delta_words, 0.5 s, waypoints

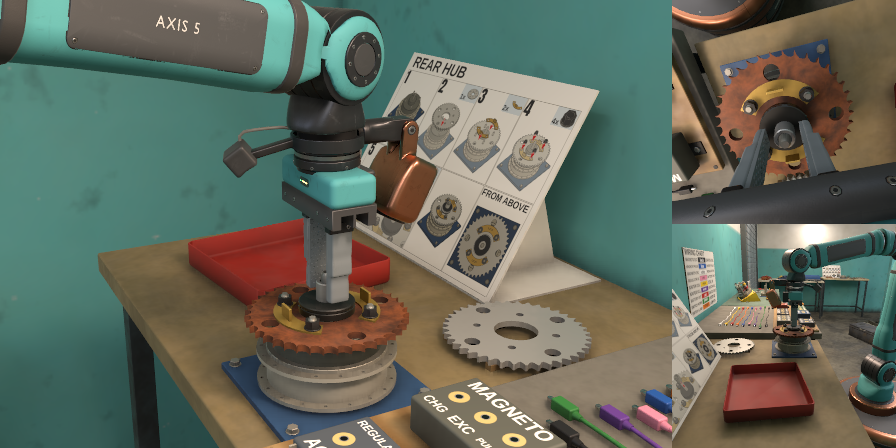R -7 321 768, 0 100 0, -47 0 88, 34. Base. Camera 438, 0 32 95, 100 0 0

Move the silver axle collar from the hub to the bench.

R up 18 away 1 ccw 1 close 34 B500500500
